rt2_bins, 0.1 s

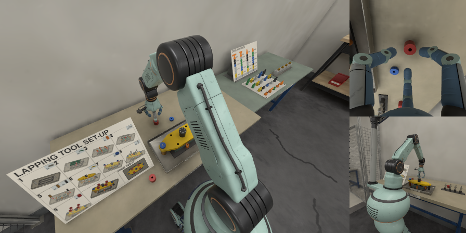R 528 -22 85, 1 0 -100, 94 -33 1, 50, tips 0 -33 146, 28 16 147, -29 16 147. Base. Camera 34 167 694, 53 -37 -77, -57 -82 0

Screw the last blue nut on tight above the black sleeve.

0 128 128 128 128 128 128 166 128 128 128 128 128 128 128 128 128 124 116 128
